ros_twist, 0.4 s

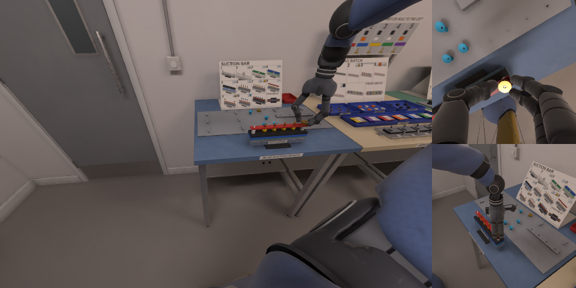R 449 -666 108, 0 0 -100, -82 -58 0, 24, tips 0 -24 176, 15 22 177, -15 22 178. Base. Camera 128 -47 429, 69 -36 -63, -47 -88 0

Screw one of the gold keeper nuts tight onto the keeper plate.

twist: {linear: {x: -0.006, y: 0.005, z: 0.002}, angular: {x: 0.00, y: 0.00, z: 1.80}}
gripper: {position: 0.019}
thumb: {thumb_x: 0.000, thumb_y: 0.010, thumb_z: 0.000}
index: {index_x: 0.000, index_y: -0.008, index_z: 0.002}
middle: {middle_x: 0.000, middle_y: 0.006, middle_z: 0.001}
cmd_vel: {linear: {x: 0.000, y: 0.000}, angular: {z: 0.000}}
